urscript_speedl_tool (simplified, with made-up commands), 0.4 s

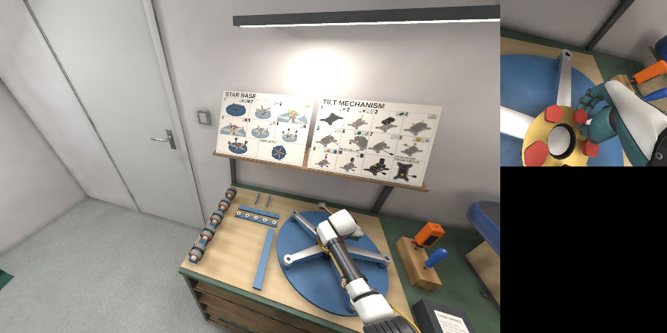R 402 705 449, -1 100 0, 87 1 50, 16, tips 7 32 123, 25 63 125, 6 63 124, -10 40 59, -21 40 54. Base. Head -13 35. Camera 817, 0 58 82, 100 0 0

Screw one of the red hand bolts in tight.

speedl(in_tool([0.002, 0.001, 0.000, 0.00, 0.00, 0.12]), a=5)
rq_move(255)
set_thumb([0.012, 0.019, -0.015])
set_index([0.000, -0.008, -0.004])
set_middle([-0.001, -0.013, -0.005])
set_ring([-0.002, 0.004, -0.007])
set_little([-0.001, 0.004, -0.006])
set_base([0.000, 0.000, 0.000])
set_head([0.00, 0.00])
